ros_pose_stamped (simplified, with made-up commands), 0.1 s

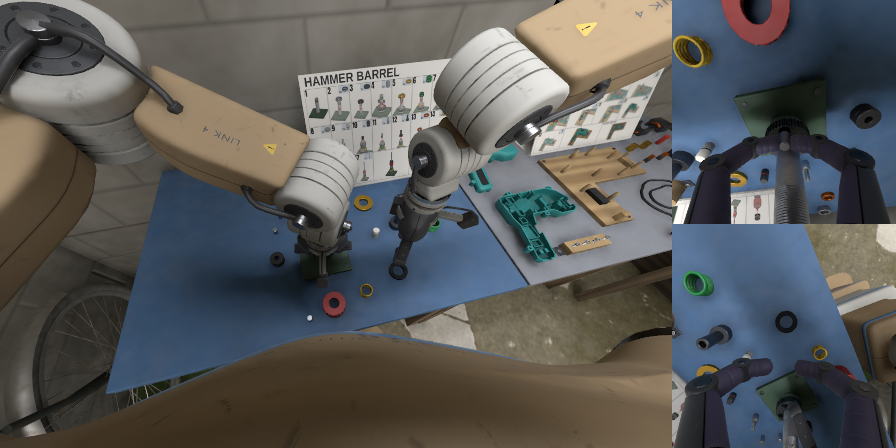R 282 -159 119, 0 0 -100, -91 41 0, 22, tips 0 -20 130, 0 19 131. L 316 -5 54, 24 -1 -97, 4 100 0, 7, tips 0 13 129, 0 -11 130. Base. Head -6 57. Camera 89 -9 529, 53 -5 -85, -10 -99 0
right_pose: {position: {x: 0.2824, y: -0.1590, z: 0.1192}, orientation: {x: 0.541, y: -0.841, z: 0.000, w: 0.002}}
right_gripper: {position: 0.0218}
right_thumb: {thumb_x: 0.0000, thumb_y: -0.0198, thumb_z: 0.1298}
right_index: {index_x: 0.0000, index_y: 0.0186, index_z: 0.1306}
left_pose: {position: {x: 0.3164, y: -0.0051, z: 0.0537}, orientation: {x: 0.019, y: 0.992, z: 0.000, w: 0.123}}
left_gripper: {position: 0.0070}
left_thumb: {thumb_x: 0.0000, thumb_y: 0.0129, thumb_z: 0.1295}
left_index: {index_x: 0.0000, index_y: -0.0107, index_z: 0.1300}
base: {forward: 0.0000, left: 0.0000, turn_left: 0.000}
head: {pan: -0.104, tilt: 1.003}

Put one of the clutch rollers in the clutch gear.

right_pose: {position: {x: 0.2824, y: -0.1589, z: 0.1192}, orientation: {x: 0.541, y: -0.841, z: 0.000, w: 0.002}}
right_thumb: {thumb_x: 0.0000, thumb_y: -0.0198, thumb_z: 0.1299}
right_index: {index_x: 0.0000, index_y: 0.0186, index_z: 0.1310}
left_pose: {position: {x: 0.3166, y: -0.0050, z: 0.0485}, orientation: {x: 0.019, y: 0.992, z: -0.001, w: 0.123}}
left_gripper: {position: 0.0000}
left_thumb: {thumb_x: 0.0000, thumb_y: 0.0092, thumb_z: 0.1271}
left_index: {index_x: 0.0000, index_y: -0.0030, index_z: 0.1260}
